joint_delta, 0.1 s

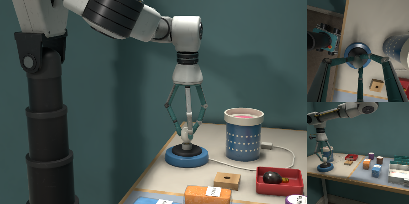R joints 70 15 -104 110 64 -80 110, 413 83 80, 0 0 -100, 98 -18 0, 28, tips 0 -20 199, 20 2 198, -12 19 198. Torso joints 496. Base. Camera 823 -1137 505, -37 89 -25, 92 38 -1

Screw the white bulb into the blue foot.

R511504511515513489504501t500499500i500501500m498500500 B500500500
